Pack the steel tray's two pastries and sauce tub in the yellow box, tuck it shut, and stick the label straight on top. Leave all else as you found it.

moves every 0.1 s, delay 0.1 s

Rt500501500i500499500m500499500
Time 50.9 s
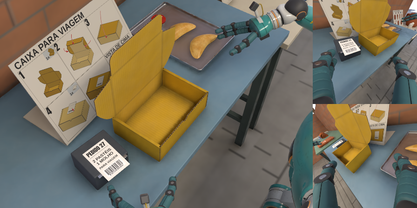C552 R557713481410536474486532594126t500425646i512574647m488574647e670736505 L492715356484540590598497519126t500575645i512426647m488426647e541751282

R506502501501499499500t500509500i500491500m500491500
R514505504503497496500t500512500i500488500m500488500
R524510506505495494500t500511500i500489500m500489500
R531514507507493492500t500508499i500490499m500490499
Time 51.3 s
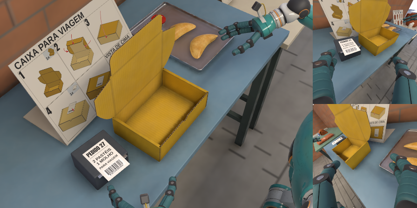C552 R562716483413541472484529594109t500436646i512562647m488562647e673737503 L492715356484540590598497519126t500575645i512426647m488426647e541751282

R532520506508492490500t500506500i500489500m500489500
R530525504509491490500t500506500i500489500m500489500
R527530502509491490500t500506500i500495500m500495500
R525532499509492489500t500507500i500496500m500496500
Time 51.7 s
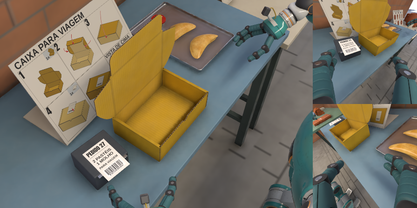C552 R576727485424557468475519595090t500444646i512551647m488551647e681738498 L492715356484540590598497519126t500575645i512426647m488426647e541751282

R520529498508493490500t500508500i500496500m500496500
R515524499506494493500t500501500i500495500m500495500
R510515499503497496500t500513500i500486499m500486499
R505506499501499498500t500502500i500499500m500499500
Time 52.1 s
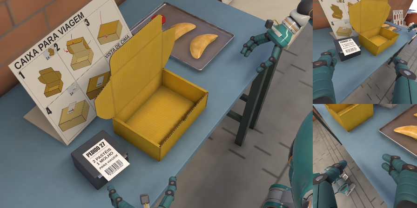C552 R583737484433567468469514594077t500451646i512544647m488544647e685739494 L492715356484540590598496519126t500575645i512426647m488426647e541751282

Rt500509500i500495500m500495500
R499500500t500497499i500506500m500506500
hold
R500498500 L500498500
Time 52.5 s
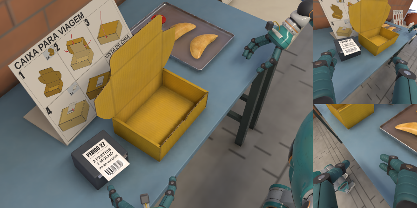C552 R583738484433567468469514594075t500453645i512545647m488545647e685739494 L492715356484540590598496519126t500575645i512426647m488426647e541751282

R500492500t500498500e498495501 L500492500e503488493
R500486500501500500500e497490501 L500485500e505479488
R500481500e496486501 L501480499500500501500e505473489
R500476500e496483502 L500475500e503471491
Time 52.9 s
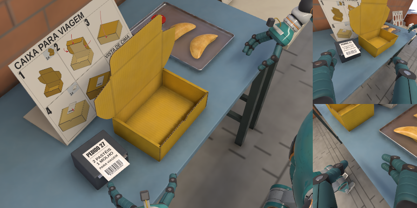C552 R583730484433568469469513594077t500452645i512546646m488546646e684735495 L492707356483539590598497519126t500575645i512426647m488426647e542743278

R500472500500500501500e496480503 L500471500e502468492
R500475500e497481502 L500475500e502472494
R500479500e498482501 L500479500e503476496
R500479500e498482501 L500479500e504476496
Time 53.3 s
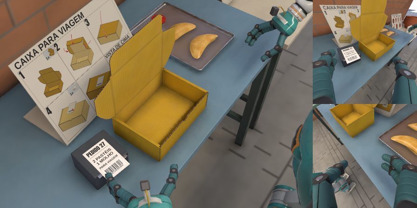C552 R583719484433567469469513594077t500452645i512546646m488546646e683727496 L492696356483539590598497519126t500575645i512426647m488426647e543731275

R500478500e499481500 L501477499500500501500e504475496
R500479500e500480500 L501478499e505475497
R500479500e500480499 L500479500e505475497
R500479500e500480499 L500478500e505474497
